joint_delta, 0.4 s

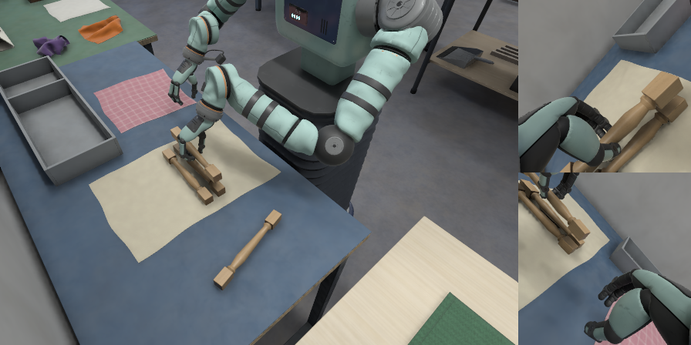R joints 10 47 -27 139 52 -108 87, 359 -219 71, 0 0 -100, 100 -1 0, 34, tips 13 16 104, 18 63 105, 3 63 105. L joints 47 16 -50 101 50 -116 102, 469 -1 74, 0 0 -100, -100 1 0, 14, tips 13 -25 104, 17 -51 105, 3 -52 105. Torso joints 307. Base. Camera 725 559 679, -42 -50 -75, -76 65 0

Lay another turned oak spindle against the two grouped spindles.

R500500500500500500500501t500500500i500500500m500500500 L486504474478458555488486t502485495i500510497m500503499
